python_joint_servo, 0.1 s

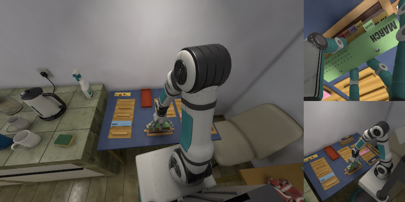R joints -1 17 141 2 22 9, 386 13 81, -1 1 -100, 99 -17 -1, 49, tips 0 -33 147, 96 -31 142, 19 26 147, -19 26 146, -96 -31 142. Torso joints 702. Base. Camera 16 168 844, 62 -16 -77, -24 -97 0
arm.servo_j([-0.026, 0.303, 2.463, 0.037, 0.383, 0.158])
arm.gripper.move(0.049)
arm.move_thumb(0.000, -0.033, 0.147)
arm.move_index(0.096, -0.031, 0.142)
arm.move_middle(0.019, 0.026, 0.147)
arm.move_ring(-0.019, 0.026, 0.146)
arm.move_little(-0.096, -0.031, 0.142)
torso.move(0.702)
base.move(0.000, 0.000, 0.000)

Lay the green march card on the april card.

arm.servo_j([-0.027, 0.339, 2.462, 0.040, 0.347, 0.155])
arm.gripper.move(0.034)
arm.move_thumb(0.000, -0.028, 0.145)
arm.move_middle(0.017, 0.021, 0.146)
arm.move_ring(-0.018, 0.021, 0.145)
arm.move_little(-0.095, -0.031, 0.142)
